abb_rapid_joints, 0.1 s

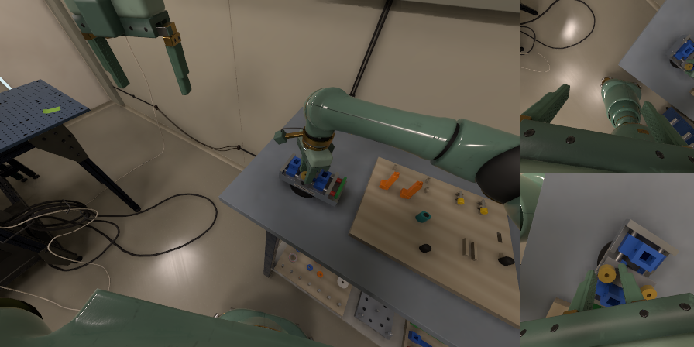R joints 91 17 -89 86 115 -106 -8, 514 -51 92, 0 0 -100, 94 35 0, 34. L joints 145 50 -112 104 162 -120 92, 444 259 358, 0 0 -100, 0 -100 0, 110. Torso joints 285. Base. Camera 162 14 514, 61 12 -78, 19 -98 0
T_ROB_R: MoveAbsJ [90.6,17.4,-89.1,86.0,115.4,-106.5,-7.7], vmax, fine, tool0;
T_ROB_R: g_MoveTo 34.3;
T_ROB_L: MoveAbsJ [144.8,49.7,-111.5,103.9,161.6,-120.3,91.7], vmax, fine, tool0;
T_ROB_L: g_MoveTo 110.0;
Set_torso [285.1];
Set_base [0.0,0.0,0.0];

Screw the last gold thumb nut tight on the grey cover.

T_ROB_R: MoveAbsJ [87.8,17.2,-85.3,86.2,114.3,-110.4,-34.6], vmax, fine, tool0;
